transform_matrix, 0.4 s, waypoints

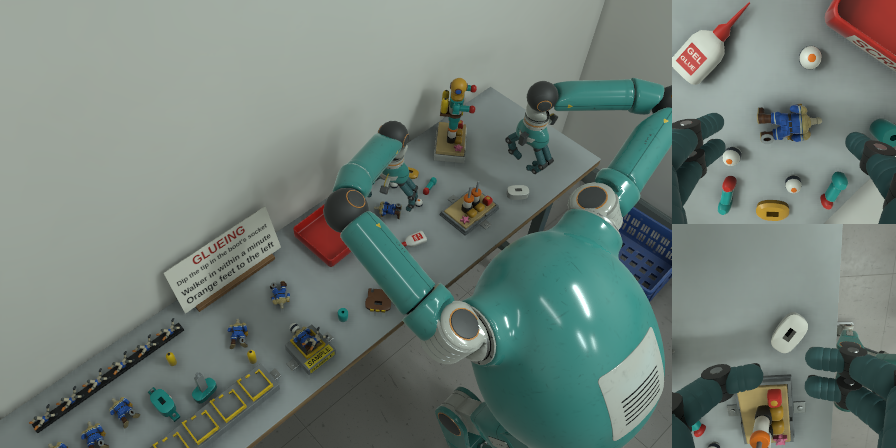R 358 -345 120, -1 -1 -100, -100 1 1, 29, tips 0 -24 130, 12 23 131, -12 22 130. L 534 -23 79, 1 -1 -100, 87 48 0, 97, tips 0 59 146, 12 -55 147, -12 -56 147. Base. Camera -266 797 1475, 47 -38 -80, -65 -76 -3
right matrix: -0.009 -1.000 -0.006 0.358 -1.000 0.009 -0.010 -0.345 0.010 0.006 -1.000 0.120; gripper: 0.029; thumb: 0.000 -0.024 0.130; index: 0.012 0.023 0.131; middle: -0.012 0.022 0.130
left matrix: -0.484 0.875 0.007 0.534 0.875 0.484 -0.005 -0.023 -0.008 0.003 -1.000 0.079; gripper: 0.097; thumb: 0.000 0.059 0.146; index: 0.012 -0.055 0.147; middle: -0.012 -0.056 0.147
base: 0.000 0.000 0.000

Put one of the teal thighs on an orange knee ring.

left matrix: -0.665 0.747 0.004 0.624 0.747 0.665 -0.007 0.014 -0.008 -0.001 -1.000 0.083; gripper: 0.071; thumb: 0.000 0.048 0.146; index: 0.012 -0.036 0.147; middle: -0.012 -0.038 0.147
